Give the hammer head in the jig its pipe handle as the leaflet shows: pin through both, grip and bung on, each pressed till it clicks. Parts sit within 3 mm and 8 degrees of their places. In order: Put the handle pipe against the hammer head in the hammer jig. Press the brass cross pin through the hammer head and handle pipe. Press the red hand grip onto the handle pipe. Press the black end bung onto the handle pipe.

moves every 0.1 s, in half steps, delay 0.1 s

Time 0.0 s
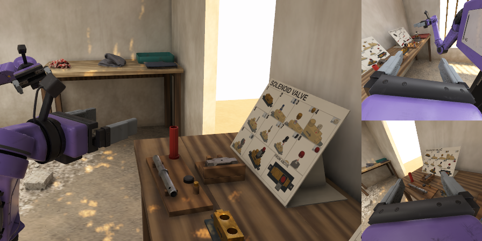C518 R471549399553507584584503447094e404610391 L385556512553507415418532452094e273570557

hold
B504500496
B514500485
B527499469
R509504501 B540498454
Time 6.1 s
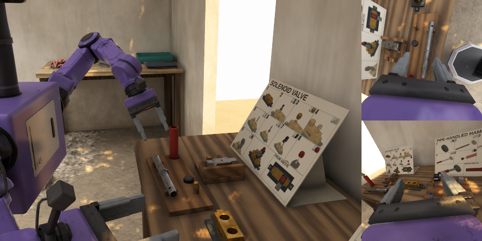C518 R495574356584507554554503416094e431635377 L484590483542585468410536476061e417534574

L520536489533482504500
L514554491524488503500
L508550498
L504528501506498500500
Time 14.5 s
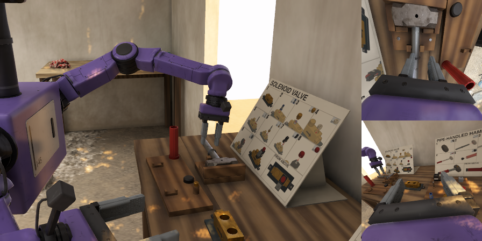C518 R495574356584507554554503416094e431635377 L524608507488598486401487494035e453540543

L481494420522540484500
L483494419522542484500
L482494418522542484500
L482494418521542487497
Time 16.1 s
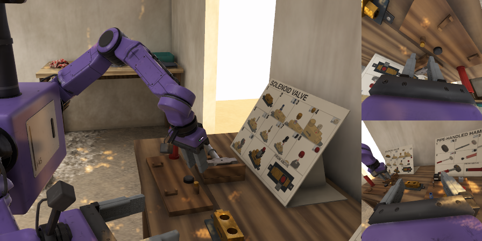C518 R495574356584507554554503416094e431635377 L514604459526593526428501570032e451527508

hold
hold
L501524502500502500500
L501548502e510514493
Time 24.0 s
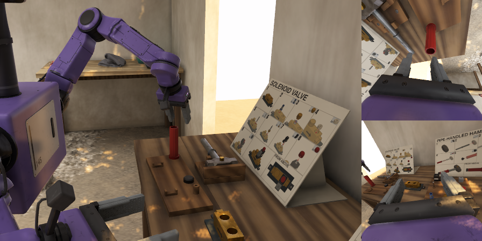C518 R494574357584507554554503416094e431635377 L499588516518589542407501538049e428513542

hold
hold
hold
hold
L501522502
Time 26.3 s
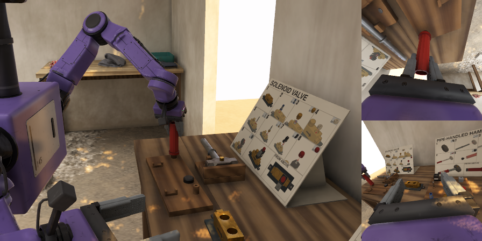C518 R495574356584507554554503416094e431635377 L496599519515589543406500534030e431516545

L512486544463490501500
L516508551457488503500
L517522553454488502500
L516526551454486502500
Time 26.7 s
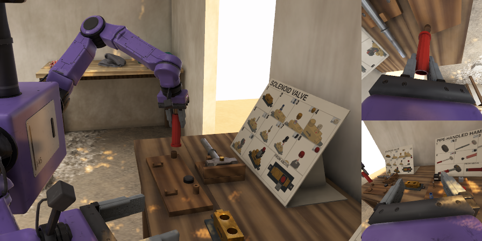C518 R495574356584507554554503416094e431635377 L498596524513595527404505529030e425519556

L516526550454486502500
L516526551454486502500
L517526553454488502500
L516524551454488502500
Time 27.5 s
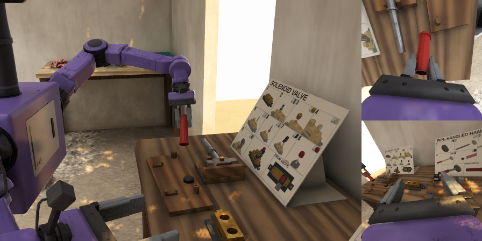C518 R494574356584507554554503416094e431635377 L504605542509596473401512508030e419540576

L517520553453486503500
L519518553454486502500
L519518553454486500500
L519518553454488500500
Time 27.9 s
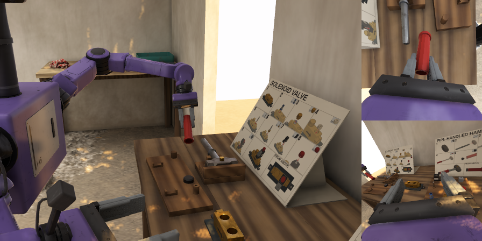C518 R495574357584507554554503416094e431635377 L507608550510587452401510499030e419549580

L520518555454488500500
L520518555454488502500
L520518555454486502500
L521518552454486502500
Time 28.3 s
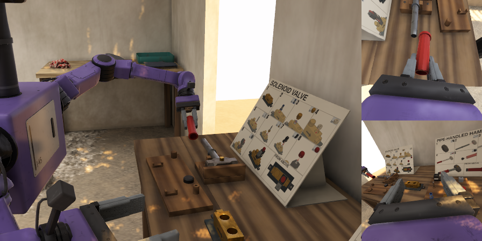C518 R494574357584507554554503416094e431635377 L511611560513569429401507488030e423556580

L524526541456486501500
L526536521458488501500
L524542488471492501500e537558484
L519542460e508542498
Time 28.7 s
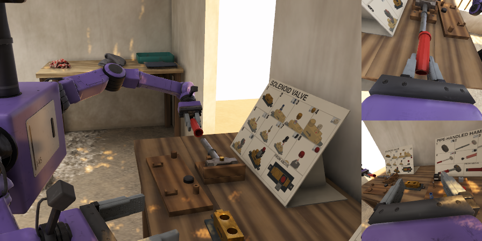C518 R495574357584507554554503416094e431635377 L515616566518550415402501480030e432564576

L513526460
L505512475
L501502491
hold
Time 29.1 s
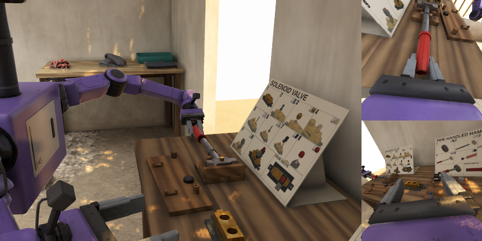C518 R494574356584507554554503416094e431635377 L517620561519546413402500479030e433570576

hold
hold
L501500491
L505500482497498499500
L506500473
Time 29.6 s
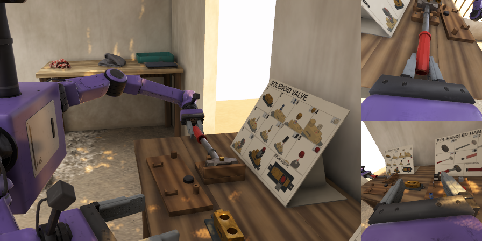C518 R495574356584507554554503416094e431635377 L517620560519546413402500478030e433569576

L506500473496498499500
L504500480
L503500489
hold
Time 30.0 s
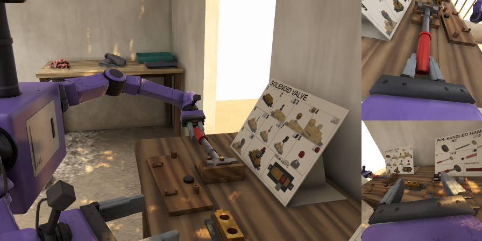C518 R495574356584507554554503416094e431635377 L518621556520544413403500478030e432569577

hold
hold
hold
L501500496
L507500475
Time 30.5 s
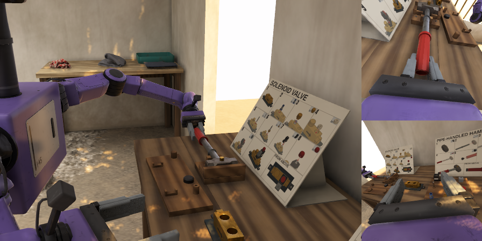C518 R495574357584507554554503416094e431635377 L518621556520544413403500477030e432569577

L513498448
L517498423
L519498410
L520498405
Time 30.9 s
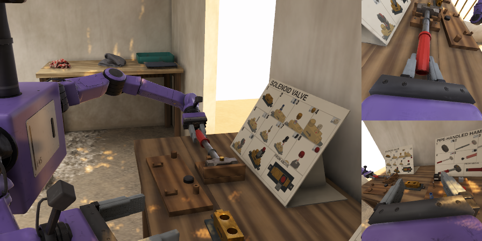C518 R495574357584507554554503416094e431635377 L520621549520544413403500478030e432569577

L521498409e501502497
L517498423
L513498437
L511498450
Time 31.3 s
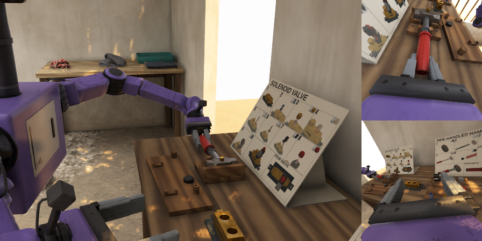C518 R495574356584507554554503416094e431635377 L523621534520544413403500478030e433569576

L509498462e504510499
L505498471
hold
R499504492 L506498473500500500500
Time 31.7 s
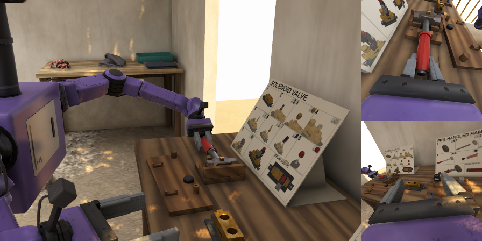C518 R495574358584507555555502416094e431635377 L524621529520544413403500477030e433569576

hold
L506498473
R501504491
L505498482
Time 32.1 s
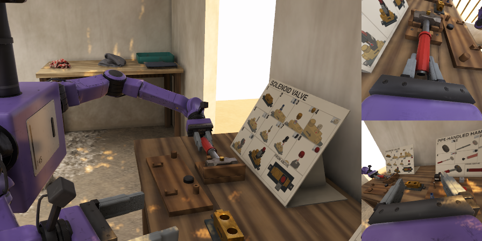C518 R494574358584507554554502416094e431635377 L524621529521544413403500477030e433570576

L499498498
L498498507
R501502496 L498498507
R501500502 L498498507
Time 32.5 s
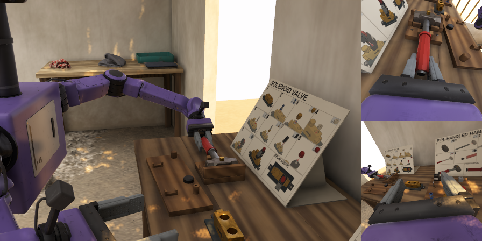C518 R494574356584507554554503416094e430635377 L524621529520545413403500478030e433570576

R502498506 L496498508
hold
R503500501
hold
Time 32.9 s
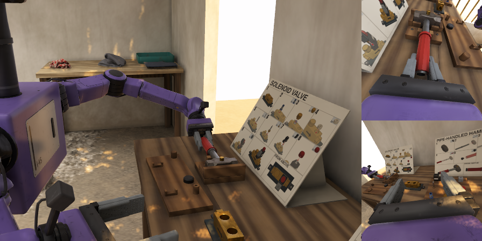C518 R494574356584507554554503416094e430635377 L524621530520545413403500478030e433570576

hold
L497500505500500500518
R498498501
L499500503
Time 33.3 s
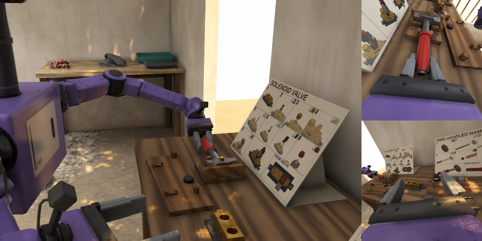C518 R495574357584507554554503416094e431635377 L524620530520545413403500477047e432570576

R497500497
L501494497
L501466496
L501438491504502499500
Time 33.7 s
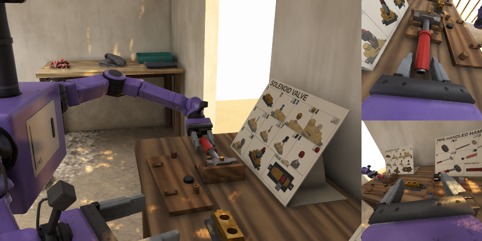C518 R495574356584507554554503416094e431635377 L523620531520545413403500477048e432570577

L497428476513508496500
L490438461525514492500
R500500500 L485462448535520491500
L484484444541522489500
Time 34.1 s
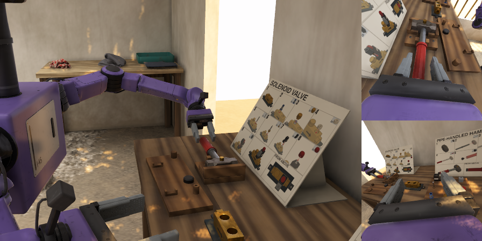C518 R494574356584507554554503416094e431635377 L523610527518550415402503481048e431565577

L482498445543522489500
L482504445543522489500
L482504445543522489500
L482504445543522489500
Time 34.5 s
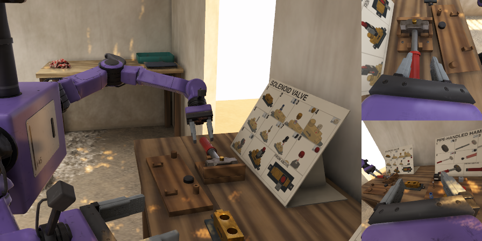C518 R494574357584507554554503416094e431635377 L520609518512567427401513495048e432559575

L484504444541522489500
L485504446541522489500
L485502446543522489500
L485502446543522489500
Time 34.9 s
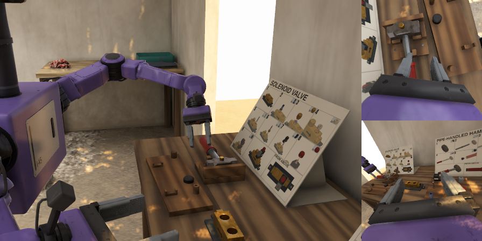C518 R494574357584507554554503416094e431635377 L517610509509582444402518511048e436552571

L485502446543522489500
L485502448541522489500
L485500448543522489500
L485500448543524489500
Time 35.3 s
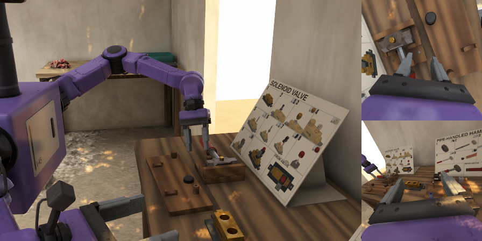C518 R494574356584507554554503416094e431635377 L515610500509593464406520529048e440544564

L485498448543524489500
L485500448541522489500
L487498447540522487500e522448417
L487498447540522487500
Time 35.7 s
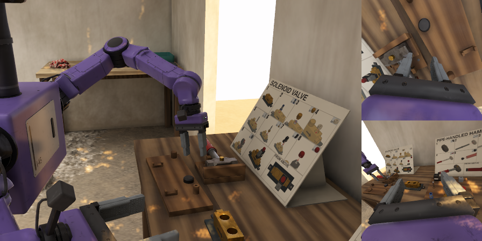C518 R494574356584507554554503416094e431635377 L513610492512598483412518544048e445536553

L487496447543522489500
L487496447543522489500
L489496451539520490500
L490496457532518490500
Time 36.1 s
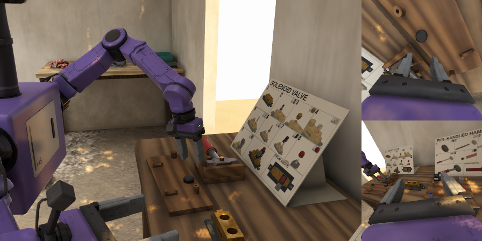C518 R494574356584507554554503416094e431635377 L510610483519598508421511560048e448528538

L493496466527514491500
L494498475521512493500
L495498478518510496500
L496500480514508498500
